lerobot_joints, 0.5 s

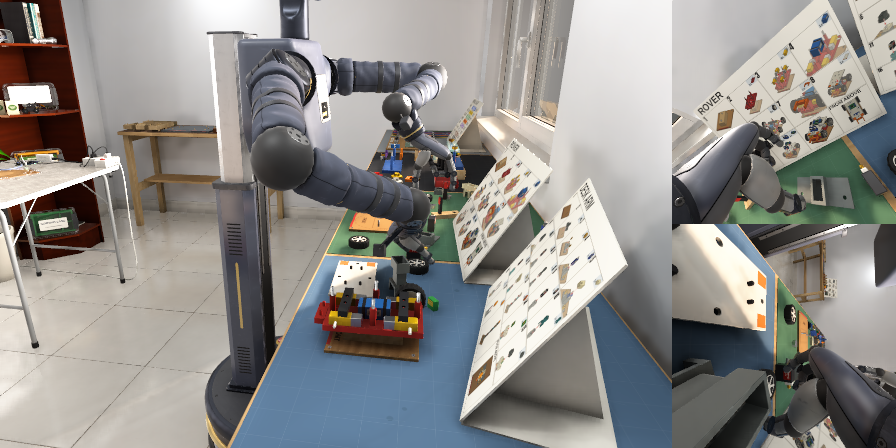R joints 42 69 -79 115 116 -37 -132, 375 -168 795, 49 42 -77, -65 76 0, 48, tips 15 4 124, 15 89 126, 6 44 74, -10 40 66, -22 39 59. L joints 90 16 -103 126 49 -96 117, 411 1 918, 0 0 -100, -100 -9 0, 53, tips 15 0 124, 15 -93 125, 6 -44 74, -10 -40 66, -22 -39 59. Torso joints 680. Base. Camera 359 -1178 1216, -16 93 -33, 99 17 0
{"right_j1.pos": 42.1, "right_j2.pos": 69.5, "right_j3.pos": -78.5, "right_j4.pos": 115.3, "right_j5.pos": 115.9, "right_j6.pos": -37.4, "right_j7.pos": -131.8, "right_grip.pos": 50, "right_thumb_x.pos": 15.1, "right_thumb_y.pos": 3.6, "right_thumb_z.pos": 124.2, "right_index_x.pos": 15.0, "right_index_y.pos": 89.2, "right_index_z.pos": 125.8, "right_middle_x.pos": 6.4, "right_middle_y.pos": 43.8, "right_middle_z.pos": 73.9, "right_ring_x.pos": -10.1, "right_ring_y.pos": 40.2, "right_ring_z.pos": 66.2, "right_little_x.pos": -21.7, "right_little_y.pos": 39.5, "right_little_z.pos": 59.3, "left_j1.pos": 89.8, "left_j2.pos": 16.2, "left_j3.pos": -103.5, "left_j4.pos": 125.8, "left_j5.pos": 48.7, "left_j6.pos": -95.9, "left_j7.pos": 116.9, "left_grip.pos": 55, "left_thumb_x.pos": 15.2, "left_thumb_y.pos": -0.2, "left_thumb_z.pos": 124.4, "left_index_x.pos": 14.9, "left_index_y.pos": -92.9, "left_index_z.pos": 125.4, "left_middle_x.pos": 6.3, "left_middle_y.pos": -43.9, "left_middle_z.pos": 74.0, "left_ring_x.pos": -9.9, "left_ring_y.pos": -40.4, "left_ring_z.pos": 65.9, "left_little_x.pos": -21.5, "left_little_y.pos": -38.8, "left_little_z.pos": 59.3, "t1.pos": 679.7, "forward.pos": 0.0, "left.pos": 0.0, "turn_left.pos": 0.0}

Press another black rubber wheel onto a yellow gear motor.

{"right_j1.pos": 38.9, "right_j2.pos": 67.1, "right_j3.pos": -78.6, "right_j4.pos": 111.5, "right_j5.pos": 116.5, "right_j6.pos": -36.2, "right_j7.pos": -135.9, "right_grip.pos": 50, "right_thumb_x.pos": 15.1, "right_thumb_y.pos": 3.7, "right_thumb_z.pos": 124.3, "right_index_x.pos": 15.1, "right_index_y.pos": 89.4, "right_index_z.pos": 125.8, "right_middle_x.pos": 6.4, "right_middle_y.pos": 43.8, "right_middle_z.pos": 74.0, "right_ring_x.pos": -10.1, "right_ring_y.pos": 40.2, "right_ring_z.pos": 66.2, "right_little_x.pos": -21.4, "right_little_y.pos": 39.5, "right_little_z.pos": 59.4, "left_j1.pos": 89.8, "left_j2.pos": 16.2, "left_j3.pos": -103.5, "left_j4.pos": 125.8, "left_j5.pos": 48.7, "left_j6.pos": -96.0, "left_j7.pos": 116.9, "left_grip.pos": 56, "left_thumb_x.pos": 15.1, "left_thumb_y.pos": -0.1, "left_thumb_z.pos": 124.4, "left_index_x.pos": 15.4, "left_index_y.pos": -93.3, "left_index_z.pos": 125.9, "left_middle_x.pos": 6.3, "left_middle_y.pos": -43.5, "left_middle_z.pos": 73.5, "left_ring_x.pos": -9.9, "left_ring_y.pos": -40.5, "left_ring_z.pos": 66.0, "left_little_x.pos": -21.3, "left_little_y.pos": -38.8, "left_little_z.pos": 59.3, "t1.pos": 679.7, "forward.pos": -0.1, "left.pos": 0.0, "turn_left.pos": 0.0}
